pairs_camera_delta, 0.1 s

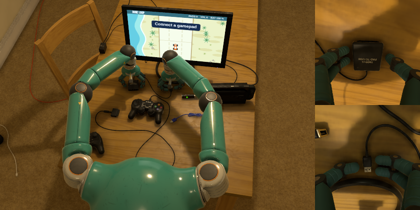R 69 -81 1678, 5 55 83, -100 0 6, 26, tips 0 -23 129, 12 21 130, -12 21 130. L -123 -105 1685, 4 56 83, -100 3 3, 68, tips 0 43 145, 12 -42 147, -12 -42 146. Base. Camera 2097, -6 -56 -83

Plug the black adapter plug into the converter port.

R: position x=+0 y=+0 z=+0 rotation rx=-0.2 ry=+0.0 rz=+0.0 grip=-7 thumb thumb_x=+0 thumb_y=+5 thumb_z=+1 index index_x=+0 index_y=-3 index_z=+1 middle middle_x=+0 middle_y=-3 middle_z=+1 | L: position x=+0 y=+0 z=+0 grip=-8 thumb thumb_x=+0 thumb_y=-4 thumb_z=+0 index index_x=+0 index_y=+5 index_z=+0 middle middle_x=+0 middle_y=+4 middle_z=+0 | base forward=+0 left=+0 turn_left=+0.0
